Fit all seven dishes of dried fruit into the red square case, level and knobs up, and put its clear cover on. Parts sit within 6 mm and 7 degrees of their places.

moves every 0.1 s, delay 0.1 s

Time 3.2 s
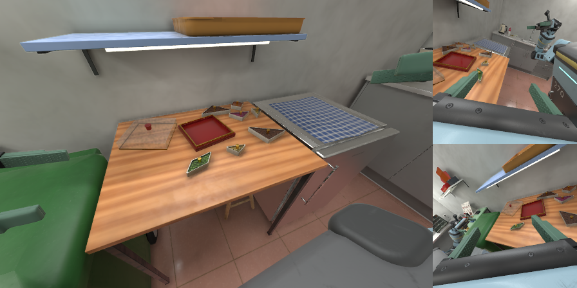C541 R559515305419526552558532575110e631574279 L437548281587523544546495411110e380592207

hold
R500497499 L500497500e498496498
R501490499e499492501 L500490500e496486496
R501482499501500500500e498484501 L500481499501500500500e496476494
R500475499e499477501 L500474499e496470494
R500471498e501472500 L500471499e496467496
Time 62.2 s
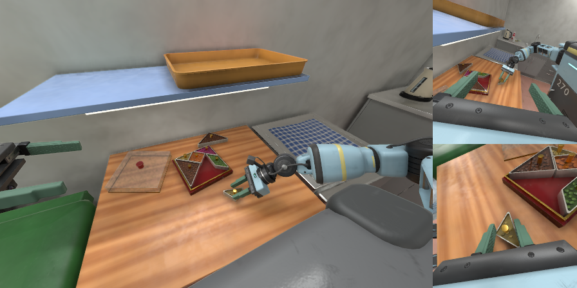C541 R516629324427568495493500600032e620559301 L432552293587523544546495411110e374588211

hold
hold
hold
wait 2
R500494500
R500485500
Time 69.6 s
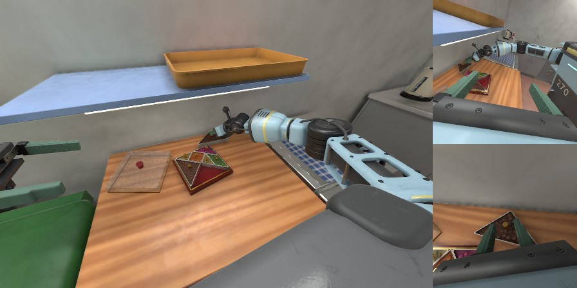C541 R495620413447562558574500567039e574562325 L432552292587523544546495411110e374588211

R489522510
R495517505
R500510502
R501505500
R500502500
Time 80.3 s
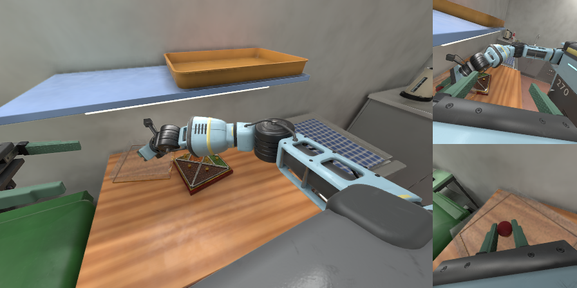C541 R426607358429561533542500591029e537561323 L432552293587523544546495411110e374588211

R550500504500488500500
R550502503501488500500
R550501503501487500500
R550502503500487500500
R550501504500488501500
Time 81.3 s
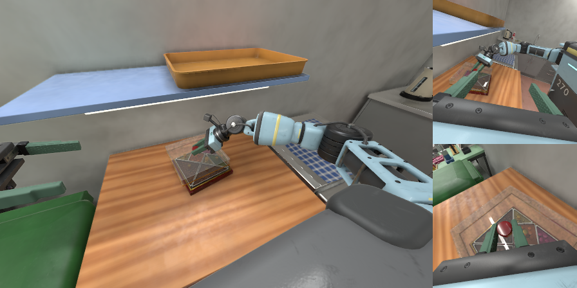C541 R477610361421562499500500600029e586565322 L432552293587523544546495411110e374588211

R506512501
R501509500
hold
R500501500
R500500500
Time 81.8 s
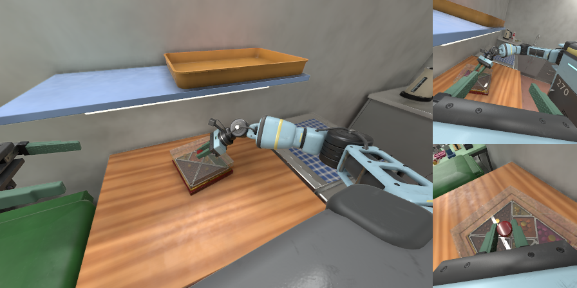C541 R479614362421562499498500600029e586568321 L432552293587523544546495411110e374588211

Re500497501
hold
hold
hold
R500504500
R501508500
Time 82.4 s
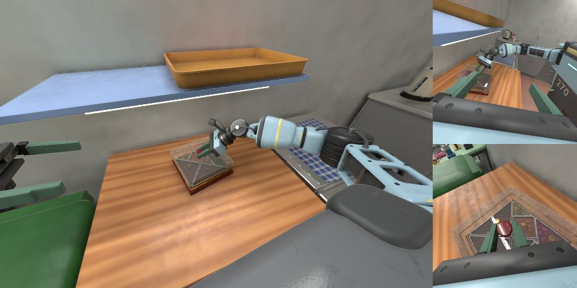C541 R479615362421562499498500600029e586567321 L432552293587523544546495411110e374588211

R501510500
R500510500
R500510500
R500509500
R500506500
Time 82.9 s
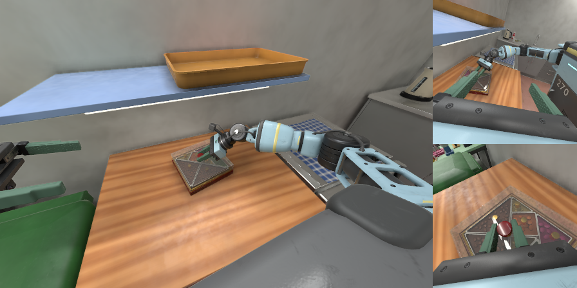C541 R480620362421562499498500600029e586570321 L432552293587523544546495411110e374588211

R500503500
hold
hold
hold
R500502500501500501527
hold
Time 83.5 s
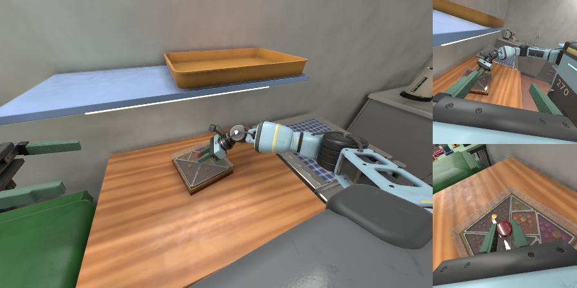C541 R479621362421562498498501600029e585570321 L432552293587523544546495411110e374588211

hold
hold
hold
hold
R501498500
R502493500
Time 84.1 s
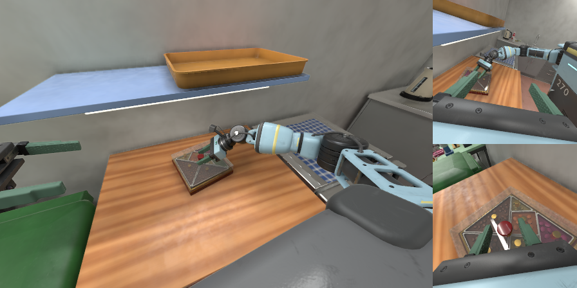C541 R479621362421561499498500600056e585571321 L432552293587523544546495411110e374588211

R504483499
R508472498
R516468494500500500507
R524470487
R531478480500500499508
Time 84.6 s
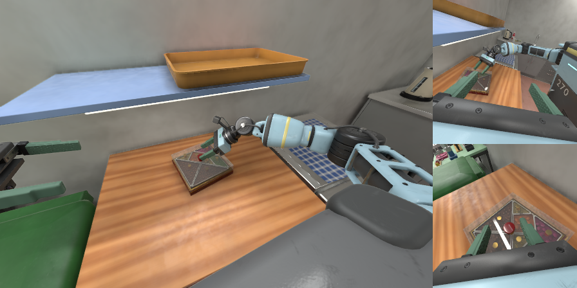C541 R486608359421561499499500600063e595564319 L432552293587523544546495411110e374588211

R535487475
R536495473500500500507e537489479
R533498474
R526498480
R517500486
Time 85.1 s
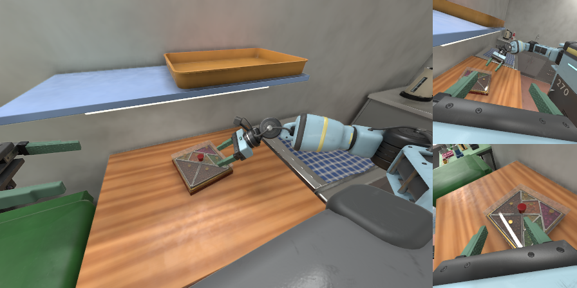C541 R504604346421561499499500600078e613558308 L432552293587523544546495411110e374588211

R509500493
hold
R500500500500499500503
hold
hold
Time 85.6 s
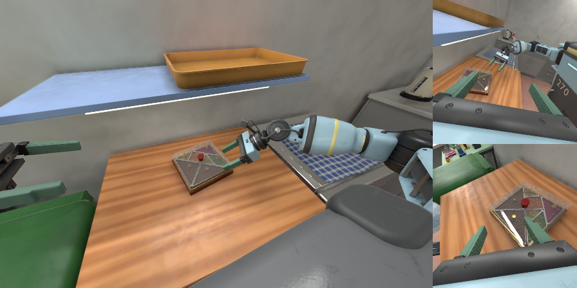C541 R506604344421561499498500600081e615558306 L432552293587523544546495411110e374588211

hold
hold
hold
hold
hold
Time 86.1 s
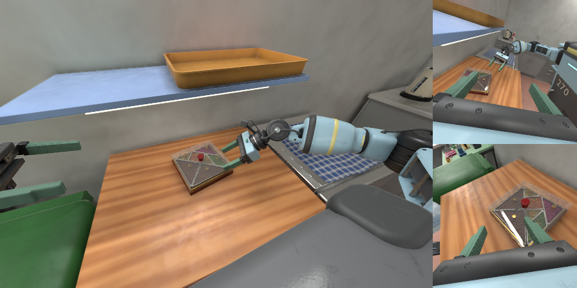C541 R506604344421561498498500600081e615558306 L432552293587523544546495411110e374588211

hold
hold
hold
hold
hold
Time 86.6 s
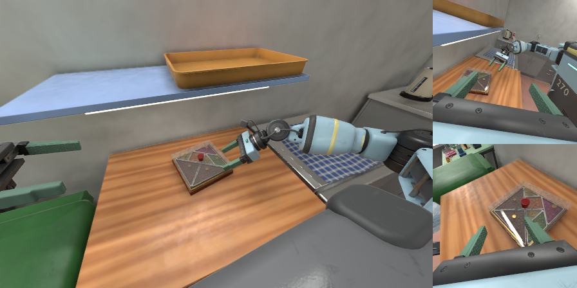C541 R506604344421561499498500600081e615558306 L432552293587523544546495411110e374588211

done
